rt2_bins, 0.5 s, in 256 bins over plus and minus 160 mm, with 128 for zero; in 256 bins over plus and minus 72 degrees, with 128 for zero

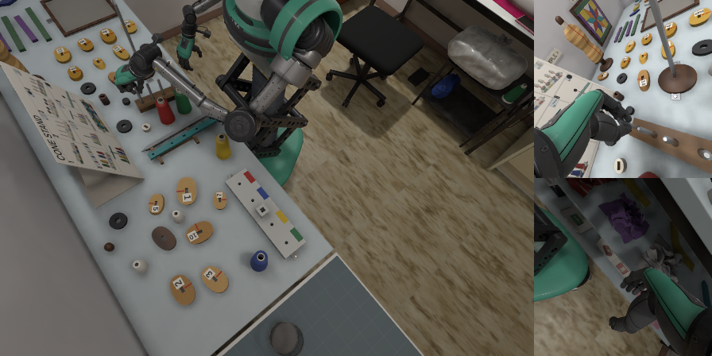R 114 -367 624, -34 -8 -94, 91 25 -35, 60, tips 15 9 124, 21 84 125, 4 85 125, -12 85 122, -28 86 109. L 444 -157 853, 1 -1 -100, -62 79 -1, 1, tips 16 -38 125, 24 -53 126, 6 -55 126, -10 -40 66, -21 -39 60. Base. Camera 566 634 1698, -30 -28 -91, -79 61 7

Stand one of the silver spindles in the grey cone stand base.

0 128 128 128 128 128 128 95 128 128 128 128 128 128 128 128 128 128 128 128 128 128 128 128 128 139 128 128 128 255 127 123 127 127 131 127 128 132 127 128 128 124 128 127 124 128 128 128
